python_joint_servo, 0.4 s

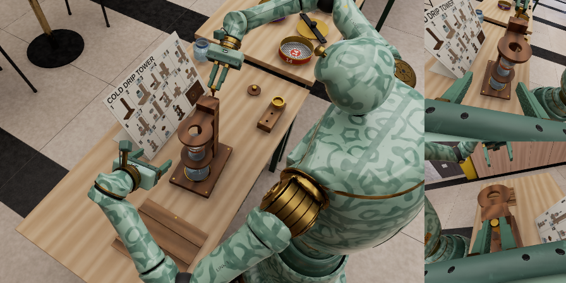R joints 116 29 -118 86 -24 61 -106, 498 1 337, -25 82 -51, 96 29 0, 17. L joints 26 57 5 107 -104 104 -81, 458 305 316, 24 -79 -57, -96 -29 0, 80. Torso joints 294. Base. Camera 16 566 1144, 36 -41 -84, -75 -66 0
right.servo_j([2.029, 0.502, -2.063, 1.507, -0.421, 1.058, -1.845])
right.gripper.move(0.017)
left.servo_j([0.460, 0.987, 0.091, 1.876, -1.818, 1.813, -1.407])
left.gripper.move(0.080)
torso.move(0.294)
base.move(0.000, 0.000, 0.000)

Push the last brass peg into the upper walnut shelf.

right.servo_j([2.020, 0.490, -2.053, 1.501, -0.423, 1.056, -1.853])
right.gripper.move(0.007)
